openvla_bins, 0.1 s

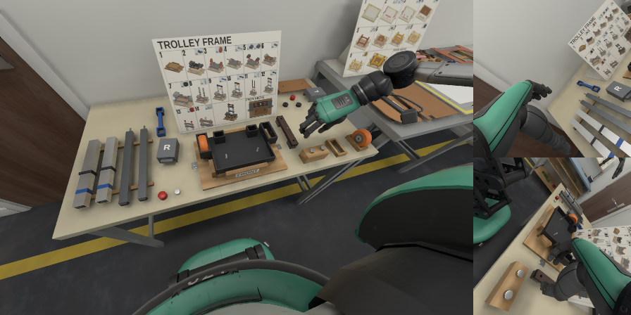R 247 -83 504, -9 38 92, -97 19 -18, 41, tips 15 19 124, 24 75 125, 6 75 125, -10 40 66, -22 39 60. L -441 -82 245, -1 32 95, -15 94 -32, 96, tips 15 12 123, 21 -106 124, 4 -106 125, -13 -107 122, -28 -104 102. Base. Head -17 47. Camera 1243, 5 -55 -83

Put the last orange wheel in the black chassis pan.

146 127 130 131 128 128 110 128 128 128 128 128 128 128 128 128 128 128 128 128 128 128 128 128 128 128 128 128 255 128 128 128 128 128 128 128 128 128 128 128 128 128 128 128 128 128 128 128 128
